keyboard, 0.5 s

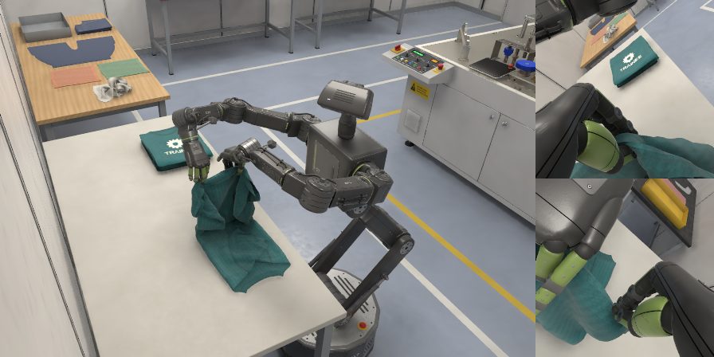R -215 979 1367, -4 100 4, 51 5 -86, 0, tips 16 45 124, 22 50 126, 7 52 127, -13 47 121, -28 49 109. L -100 990 1437, -9 98 18, 50 20 -84, 0, tips 16 -31 123, 21 -45 124, 5 -44 124, -12 -47 122, -28 -103 103. Base. Camera 1274, 1 58 81, 100 -2 0

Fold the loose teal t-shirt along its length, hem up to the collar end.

R> a22 r8 w38 k1 l1 L> a22 r8 w38 k4 l2
